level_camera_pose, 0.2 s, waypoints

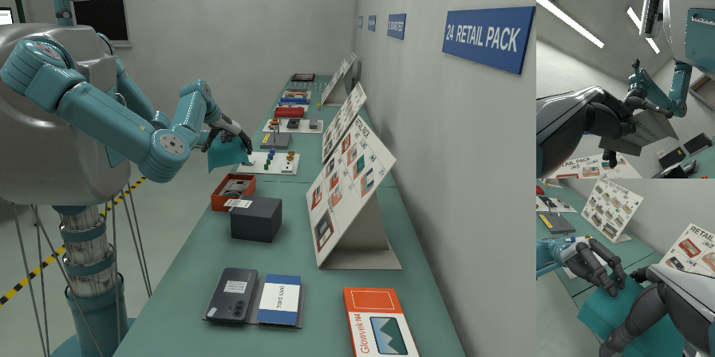R -135 380 1218, -18 93 31, 96 10 26, 96, tips 12 -19 120, 24 121 117, 4 122 123. L -134 363 1247, 3 21 -98, -7 98 20, 0, tips 15 -41 125, 24 -50 125, 5 -55 125. Base. Camera 537, 0 37 93, 100 1 0
R466595554482593531596510526096t500500500i500500500m500500500 L466591562503521402493598520000t500500500i500500500m500500500 B500500500

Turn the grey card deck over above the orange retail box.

Ri499498501 Lt501475489i496514493m500510495
